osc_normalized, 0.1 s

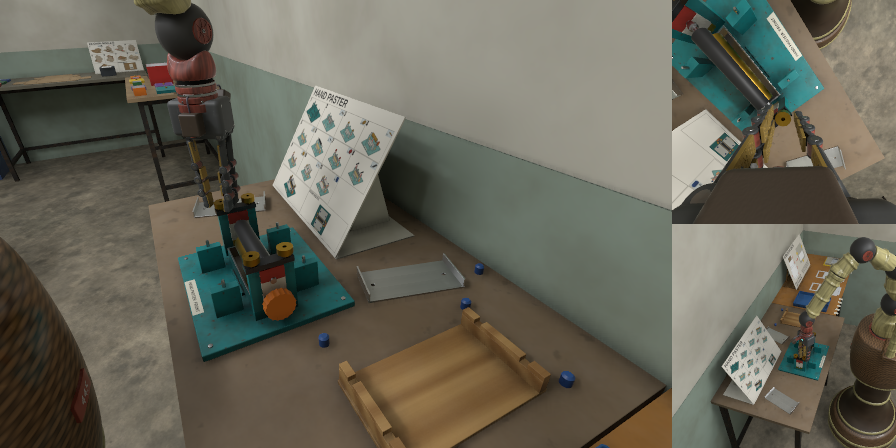R 407 300 140, 0 1 -100, -86 50 0, 32. Base. Camera 388 -384 433, 30 82 -49, 93 -36 -3

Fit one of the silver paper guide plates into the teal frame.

[0.025, -0.024, 0.047, -0.003, 0.003, 0.006, 0.75, 0.000, 0.000, 0.000]
